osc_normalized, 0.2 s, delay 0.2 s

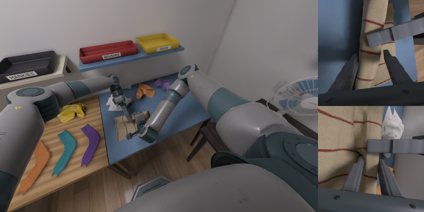R 573 -44 54, 85 11 -52, 52 -2 85, 32. L 584 -4 46, -53 -12 -84, -85 4 53, 57. Base. Head -23 49. Camera 129 -30 647, 60 -25 -76, -38 -92 0

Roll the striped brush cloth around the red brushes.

[0.000, 0.000, 0.000, 0.000, 0.000, 0.000, 0.55, -0.007, -0.002, 0.004, 0.000, 0.000, 0.000, 0.20, 0.000, 0.000, 0.000, 0.000, 0.000]
